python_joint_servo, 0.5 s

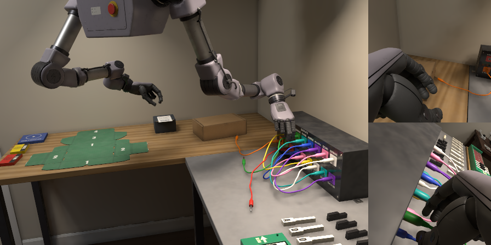R joints 15 7 64 -23 -103 136, 404 -430 137, 6 -7 -100, -74 -67 0, 23, tips 15 28 124, 22 66 125, 5 66 125, -11 40 66, -27 37 59. L joints -43 5 135 52 -46 -11, 258 131 253, 11 -66 -75, -97 8 -21, 22, tips 15 -28 124, 22 -65 125, 5 -66 125, -11 -40 66, -27 -38 59. Torso joints 685. Base. Camera -804 -907 596, 73 61 -29, 62 -78 -6
right.servo_j([0.268, 0.115, 1.114, -0.400, -1.794, 2.368])
right.gripper.move(0.023)
right.move_thumb(0.015, 0.028, 0.124)
right.move_index(0.022, 0.066, 0.125)
right.move_middle(0.005, 0.066, 0.125)
right.move_ring(-0.011, 0.040, 0.066)
right.move_little(-0.027, 0.037, 0.059)
left.servo_j([-0.757, 0.093, 2.349, 0.900, -0.798, -0.197])
left.gripper.move(0.022)
left.move_thumb(0.015, -0.028, 0.124)
left.move_index(0.022, -0.065, 0.125)
left.move_middle(0.005, -0.066, 0.125)
left.move_ring(-0.011, -0.040, 0.066)
left.move_little(-0.027, -0.038, 0.059)
torso.move(0.685)
base.move(0.000, 0.000, 0.000)

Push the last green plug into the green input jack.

right.servo_j([0.163, 0.101, 1.336, -0.428, -1.895, 2.311])
right.gripper.move(0.022)
right.move_index(0.022, 0.065, 0.125)
right.move_middle(0.005, 0.065, 0.125)
right.move_ring(-0.012, 0.040, 0.066)
right.move_little(-0.027, 0.038, 0.059)
left.servo_j([-0.760, 0.094, 2.349, 0.901, -0.797, -0.197])
left.move_thumb(0.014, -0.029, 0.125)
left.move_middle(0.005, -0.067, 0.125)
